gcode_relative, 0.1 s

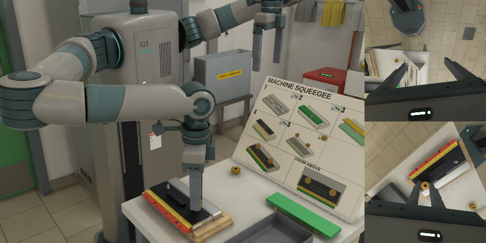R 557 -298 69, 0 0 -100, -55 84 0, 29. L 452 204 296, 0 0 -100, 0 100 0, 128. Base. Camera 1005 -836 579, -62 68 -39, 75 67 -2

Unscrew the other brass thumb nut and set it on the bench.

T1 G91 G1 X0.1 Y2.0 Z7.1 A0.0 B0.1 C-0.5 S0.3
